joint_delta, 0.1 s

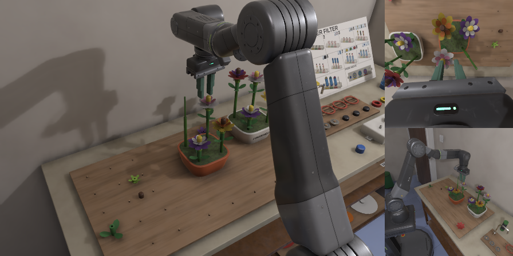R joints -16 41 58 0 81 -10, 650 97 270, 1 0 -100, -44 90 0, 25. Torso joints 456. Base. Camera -200 301 794, 78 -15 -60, -19 -98 0

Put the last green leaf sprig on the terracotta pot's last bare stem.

R461473553500474539500 B500500500
